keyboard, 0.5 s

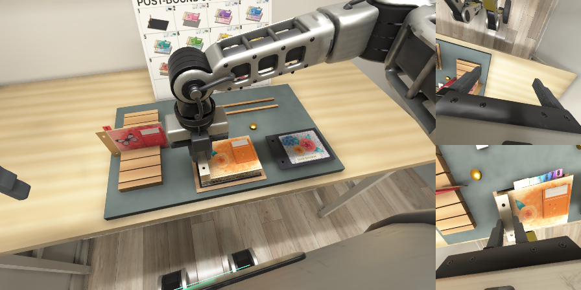R -38 379 244, 0 100 0, 98 0 21, 21. L -324 246 88, 0 100 0, -96 0 -26, 110. Base. Head -15 54. Camera 1246, 0 81 58, 100 0 0

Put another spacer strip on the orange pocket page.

R> f10 x21
